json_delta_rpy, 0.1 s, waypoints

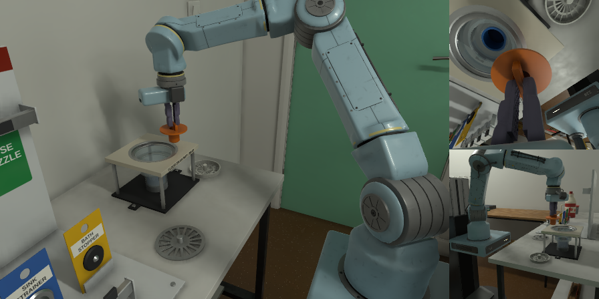R 587 -80 195, -1 1 -100, -60 -80 0, 6. Camera 133 566 508, 39 -80 -45, -90 -44 0

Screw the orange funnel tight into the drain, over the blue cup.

{"arm": {"position": {"x": 43.4, "y": 31.3, "z": -14.0}, "rotation": {"roll": -0.4, "pitch": -0.3, "yaw": 12.1}, "grip": 0.00}}
